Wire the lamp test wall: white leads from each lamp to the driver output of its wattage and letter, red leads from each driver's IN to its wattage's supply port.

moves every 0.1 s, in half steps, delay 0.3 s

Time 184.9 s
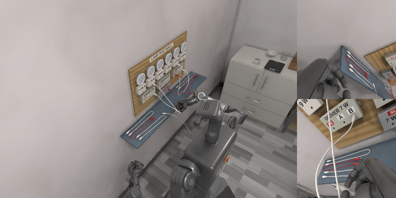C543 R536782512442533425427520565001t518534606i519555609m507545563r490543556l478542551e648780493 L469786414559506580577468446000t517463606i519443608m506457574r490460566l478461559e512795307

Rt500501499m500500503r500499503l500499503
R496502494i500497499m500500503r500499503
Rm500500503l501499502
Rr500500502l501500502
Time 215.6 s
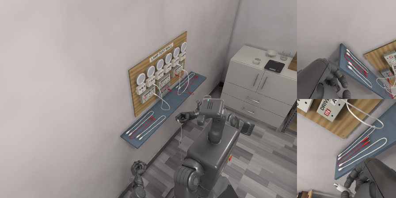C543 R537786493433506426431532566001t518534607i519555609m506545563r490543556l478542551e655789477 L474786414558506581578468447000t517463606i519443608m506457574r490460566l478461559e518794306

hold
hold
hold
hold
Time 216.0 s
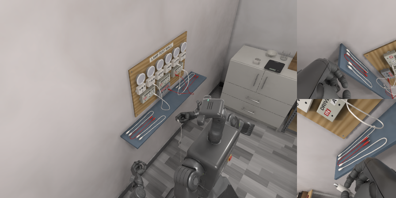C543 R537786493433506426431532566001t518534607i519555609m506545563r490543556l478542551e655789477 L474786414558506581578468447000t517463606i519443608m506457574r490460566l478461559e518794306

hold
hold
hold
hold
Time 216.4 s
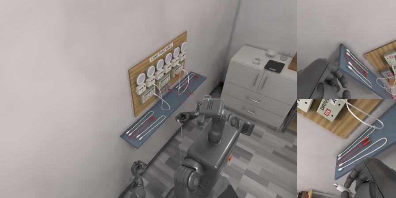C543 R537786493433506426431532566001t518534607i519555609m506545563r490543556l478542551e655789477 L474786414558506581578468447000t517463606i519443608m506457574r490460566l478461559e518794306

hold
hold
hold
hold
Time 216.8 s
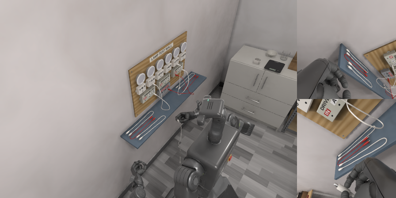C543 R537786493433506426431532566001t518534607i519555609m506545563r490543556l478542551e655789477 L474786414558506581578468447000t517463606i519443608m506457574r490460566l478461559e518794306

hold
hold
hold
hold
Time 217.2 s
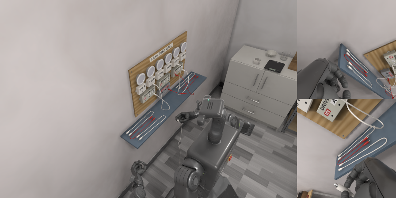C543 R537786493433506426431532566001t518534607i519555609m506545563r490543556l478542551e655789477 L474786414558506581578468447000t517463606i519443608m506457574r490460566l478461559e518794306

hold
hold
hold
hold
